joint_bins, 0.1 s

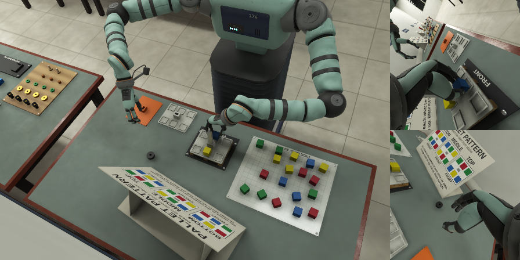R joints 63 75 -49 104 95 -64 45, 561 -250 148, -5 14 -99, 94 34 0, 38, tips 13 14 104, 18 65 105, 3 64 105. L joints 61 43 -54 105 91 -69 -9, 480 26 60, 20 0 -98, 1 100 0, 20, tips 12 -23 104, 18 -55 105, 4 -55 105. Torso joints 205. Base. Camera 1024 313 1008, -46 -32 -83, -43 90 -11

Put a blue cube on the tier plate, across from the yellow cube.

128 128 128 128 128 128 128 121 128 128 128 128 128 128 128 128 128 128 127 128 128 127 128 128 16 128 128 128 128 128 128 128 128 128 128 128 128 128
